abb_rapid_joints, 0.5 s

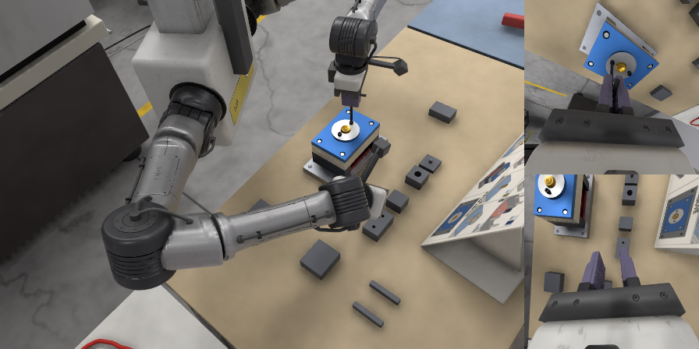R joints -21 114 18 119 143 -48 122, 430 -304 179, 16 63 -76, 97 -24 0, 26. L joints 104 9 -83 109 106 -94 -86, 372 -60 191, 0 0 -100, -12 -99 0, 4. Torso joints 243. Base. Camera 459 -827 967, -25 55 -80, 96 22 -15
T_ROB_R: MoveAbsJ [-20.8,114.3,18.1,119.4,142.6,-47.9,122.1], vmax, fine, tool0;
T_ROB_R: g_MoveTo 26.3;
T_ROB_L: MoveAbsJ [103.6,9.1,-83.2,108.5,105.8,-94.3,-86.1], vmax, fine, tool0;
T_ROB_L: g_MoveTo 4.1;
Set_torso [242.9];
Set_base [0.0,0.0,0.0];

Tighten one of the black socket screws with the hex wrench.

T_ROB_L: MoveAbsJ [109.9,9.6,-89.6,108.5,110.1,-87.4,-22.1], vmax, fine, tool0;
T_ROB_L: g_MoveTo 0.0;
